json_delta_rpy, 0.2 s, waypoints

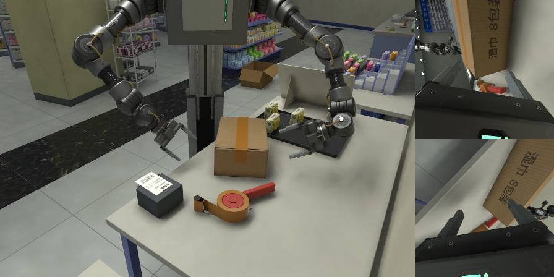R 445 -109 871, 9 73 -68, -53 61 59, 99. L 510 291 916, -21 -87 -46, 34 37 -86, 99. Base. Camera 1466 -81 1494, -87 5 -49, 6 100 0

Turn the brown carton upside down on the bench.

{"right": {"position": {"x": -14.3, "y": 14.8, "z": -3.0}, "rotation": {"roll": 2.8, "pitch": -11.0, "yaw": 6.6}}, "left": {"position": {"x": -13.4, "y": 2.2, "z": -10.9}, "rotation": {"roll": -4.6, "pitch": -15.4, "yaw": -6.1}}}
